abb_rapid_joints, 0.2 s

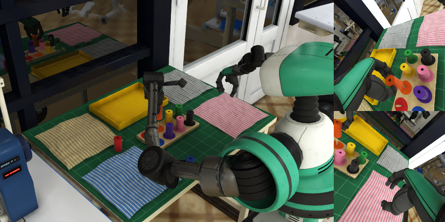R joints 108 75 -92 122 -113 69 -129, 511 -262 950, -1 0 -100, 100 1 -1, 38, tips 15 20 124, 24 73 125, 7 73 125, -10 41 66, -22 39 60. L joints 73 17 -48 77 55 -75 1, 635 5 921, 0 -3 -100, -74 68 -2, 23, tips 15 -28 124, 24 -67 125, 6 -64 125, -10 -43 56, -22 -41 51. Torso joints 199. Base. Camera -272 853 1764, 58 -58 -57, -68 -73 4
T_ROB_R: MoveAbsJ [107.6,75.4,-91.9,122.3,-113.5,68.9,-129.1], vmax, fine, tool0;
T_ROB_R: g_MoveTo 38.1;
T_ROB_R: Set_thumb [14.5,20.1,124.2];
T_ROB_R: Set_index [24.1,73.4,125.1];
T_ROB_R: Set_middle [6.6,72.8,125.4];
T_ROB_R: Set_ring [-9.8,40.6,66.0];
T_ROB_R: Set_little [-21.7,38.7,59.9];
T_ROB_L: MoveAbsJ [73.3,16.9,-47.8,77.2,55.2,-74.8,0.7], vmax, fine, tool0;
T_ROB_L: g_MoveTo 22.6;
T_ROB_L: Set_thumb [15.3,-27.8,124.2];
T_ROB_L: Set_index [24.1,-66.7,125.3];
T_ROB_L: Set_middle [5.8,-64.0,125.4];
T_ROB_L: Set_ring [-10.1,-43.0,56.0];
T_ROB_L: Set_little [-21.7,-41.5,50.9];
Set_torso [199.0];
Set_base [0.0,0.0,0.0];

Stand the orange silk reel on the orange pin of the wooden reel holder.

T_ROB_R: MoveAbsJ [107.6,75.4,-91.9,122.3,-113.4,68.9,-129.1], vmax, fine, tool0;
T_ROB_R: g_MoveTo 38.7;
T_ROB_R: Set_thumb [14.6,20.0,124.2];
T_ROB_R: Set_index [24.0,73.5,125.1];
T_ROB_R: Set_middle [6.5,73.4,125.4];
T_ROB_R: Set_ring [-9.9,40.7,65.7];
T_ROB_R: Set_little [-21.1,39.2,59.6];
T_ROB_L: MoveAbsJ [72.3,16.9,-47.9,76.7,55.1,-73.4,-0.2], vmax, fine, tool0;
T_ROB_L: g_MoveTo 7.9;
T_ROB_L: Set_thumb [15.8,-37.9,122.0];
T_ROB_L: Set_index [23.1,-60.7,123.7];
T_ROB_L: Set_middle [6.1,-59.0,123.6];
T_ROB_L: Set_ring [-10.0,-42.6,55.9];
T_ROB_L: Set_little [-21.3,-41.2,51.1];
Set_base [0.0,0.1,0.0];
